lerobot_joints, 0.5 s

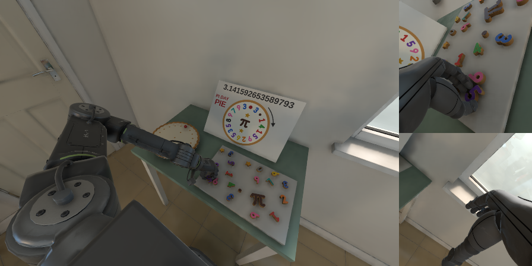R joints 140 67 -126 109 87 -66 41, 522 -318 328, 0 0 -100, 100 0 0, 81, tips 13 -10 103, 18 89 104, 3 90 105, -11 90 102, -24 88 86. L joints 76 70 -111 130 34 -38 48, 393 186 27, 0 0 -100, -79 61 0, 20, tips 13 -24 104, 20 -55 105, 5 -57 105, -8 -34 54, -18 -33 49. Torso joints 709. Base. Camera 121 46 583, 59 41 -69, 57 -82 0
{"right_j1.pos": 140.1, "right_j2.pos": 66.6, "right_j3.pos": -125.5, "right_j4.pos": 108.6, "right_j5.pos": 87.4, "right_j6.pos": -66.2, "right_j7.pos": 40.9, "right_grip.pos": 100, "right_thumb_x.pos": 12.5, "right_thumb_y.pos": -10.4, "right_thumb_z.pos": 103.3, "right_index_x.pos": 17.7, "right_index_y.pos": 89.0, "right_index_z.pos": 104.3, "right_middle_x.pos": 3.3, "right_middle_y.pos": 89.6, "right_middle_z.pos": 105.3, "right_ring_x.pos": -10.5, "right_ring_y.pos": 89.9, "right_ring_z.pos": 102.2, "right_little_x.pos": -23.7, "right_little_y.pos": 87.8, "right_little_z.pos": 85.8, "left_j1.pos": 75.9, "left_j2.pos": 69.9, "left_j3.pos": -111.4, "left_j4.pos": 130.3, "left_j5.pos": 33.5, "left_j6.pos": -37.8, "left_j7.pos": 47.7, "left_grip.pos": 24, "left_thumb_x.pos": 12.8, "left_thumb_y.pos": -24.2, "left_thumb_z.pos": 103.8, "left_index_x.pos": 19.7, "left_index_y.pos": -55.3, "left_index_z.pos": 105.3, "left_middle_x.pos": 5.3, "left_middle_y.pos": -57.3, "left_middle_z.pos": 104.9, "left_ring_x.pos": -8.3, "left_ring_y.pos": -34.3, "left_ring_z.pos": 54.4, "left_little_x.pos": -18.1, "left_little_y.pos": -32.9, "left_little_z.pos": 49.2, "t1.pos": 708.9, "forward.pos": 0.0, "left.pos": 0.0, "turn_left.pos": 0.0}

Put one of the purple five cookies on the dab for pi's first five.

{"right_j1.pos": 140.1, "right_j2.pos": 66.6, "right_j3.pos": -125.6, "right_j4.pos": 108.6, "right_j5.pos": 87.4, "right_j6.pos": -66.2, "right_j7.pos": 40.9, "right_grip.pos": 100, "right_thumb_x.pos": 12.5, "right_thumb_y.pos": -10.3, "right_thumb_z.pos": 103.3, "right_index_x.pos": 17.8, "right_index_y.pos": 89.0, "right_index_z.pos": 104.3, "right_middle_x.pos": 3.3, "right_middle_y.pos": 89.6, "right_middle_z.pos": 105.3, "right_ring_x.pos": -10.6, "right_ring_y.pos": 89.9, "right_ring_z.pos": 102.2, "right_little_x.pos": -23.7, "right_little_y.pos": 87.8, "right_little_z.pos": 85.8, "left_j1.pos": 75.1, "left_j2.pos": 69.7, "left_j3.pos": -111.3, "left_j4.pos": 129.9, "left_j5.pos": 32.5, "left_j6.pos": -37.5, "left_j7.pos": 48.2, "left_grip.pos": 22, "left_thumb_x.pos": 12.5, "left_thumb_y.pos": -25.2, "left_thumb_z.pos": 104.3, "left_index_x.pos": 19.8, "left_index_y.pos": -53.2, "left_index_z.pos": 105.4, "left_middle_x.pos": 5.3, "left_middle_y.pos": -54.2, "left_middle_z.pos": 105.0, "left_ring_x.pos": -8.2, "left_ring_y.pos": -33.3, "left_ring_z.pos": 55.2, "left_little_x.pos": -18.0, "left_little_y.pos": -32.9, "left_little_z.pos": 50.5, "t1.pos": 708.9, "forward.pos": -0.1, "left.pos": 0.1, "turn_left.pos": 0.0}
